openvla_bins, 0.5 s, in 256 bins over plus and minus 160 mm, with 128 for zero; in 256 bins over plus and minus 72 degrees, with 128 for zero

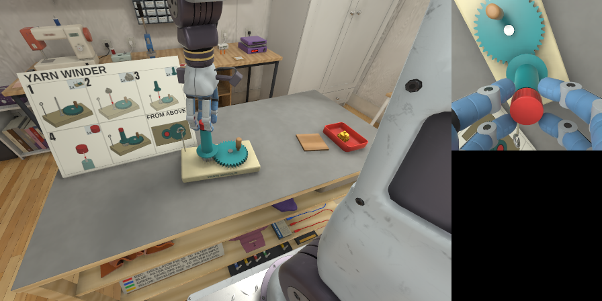R -55 -76 486, 0 72 70, -18 68 -71, 19, tips 19 -17 147, 18 18 146, -18 19 147, -18 -18 146. Camera 451, 0 -72 -69

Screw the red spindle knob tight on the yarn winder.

128 128 128 128 95 95 9 128 133 128 128 123 128 128 123 128 128 133 128
